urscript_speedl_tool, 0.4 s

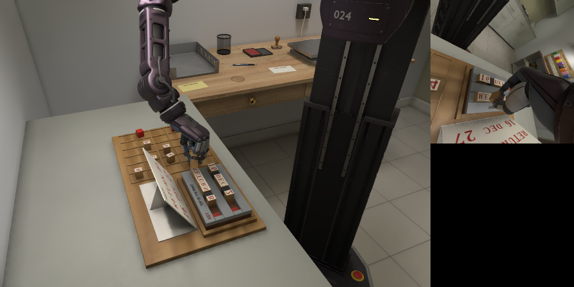R -47 483 648, -4 98 -21, 98 1 -18, 7, tips 13 25 104, 13 52 105, 5 38 53, -8 35 48, -18 35 43. Base. Camera 591, 0 56 83, 100 0 0

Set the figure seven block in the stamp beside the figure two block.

speedl(in_tool([-0.132, 0.187, 0.065, -0.23, 0.01, -1.02]), a=5)
rq_move(255)
set_thumb([0.000, 0.000, 0.000])
set_index([0.000, 0.000, 0.000])
set_middle([0.000, 0.000, 0.000])
set_ring([0.000, 0.002, -0.002])
set_little([0.000, 0.000, 0.000])
set_base([0.000, 0.000, 0.000])
